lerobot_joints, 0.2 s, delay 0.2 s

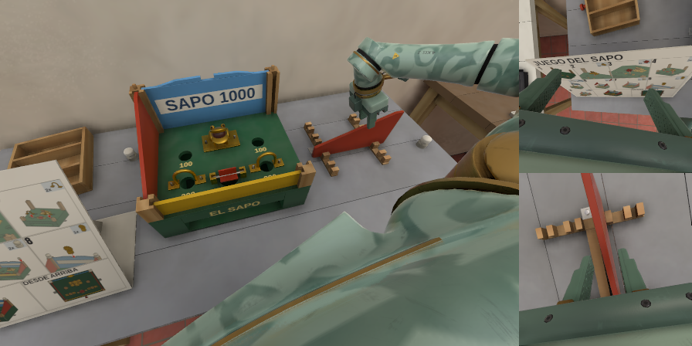R joints 87 87 -100 100 -147 105 92, 337 -599 139, -13 -38 -91, -94 34 0, 34. L joints 104 57 -64 106 133 -136 -121, 485 322 432, 43 7 -90, -52 -79 -31, 110. Torso joints 405. Base. Head -34 54. Camera 104 -41 569, 48 -33 -81, -57 -82 0
{"right_j1.pos": 87.2, "right_j2.pos": 87.4, "right_j3.pos": -99.6, "right_j4.pos": 99.6, "right_j5.pos": -146.6, "right_j6.pos": 105.4, "right_j7.pos": 92.5, "right_grip.pos": 31, "left_j1.pos": 103.9, "left_j2.pos": 57.5, "left_j3.pos": -64.4, "left_j4.pos": 106.5, "left_j5.pos": 133.4, "left_j6.pos": -136.1, "left_j7.pos": -120.6, "left_grip.pos": 100, "t1.pos": 404.9, "forward.pos": 0.0, "left.pos": 0.0, "turn_left.pos": 0.0, "pan.pos": -34.5, "tilt.pos": 54.4}

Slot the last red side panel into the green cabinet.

{"right_j1.pos": 84.6, "right_j2.pos": 86.5, "right_j3.pos": -100.6, "right_j4.pos": 98.0, "right_j5.pos": -145.0, "right_j6.pos": 100.5, "right_j7.pos": 95.5, "right_grip.pos": 31, "left_j1.pos": 103.9, "left_j2.pos": 57.5, "left_j3.pos": -64.4, "left_j4.pos": 106.5, "left_j5.pos": 133.4, "left_j6.pos": -136.1, "left_j7.pos": -120.6, "left_grip.pos": 100, "t1.pos": 404.8, "forward.pos": 0.0, "left.pos": 0.0, "turn_left.pos": 0.0, "pan.pos": -34.4, "tilt.pos": 54.4}
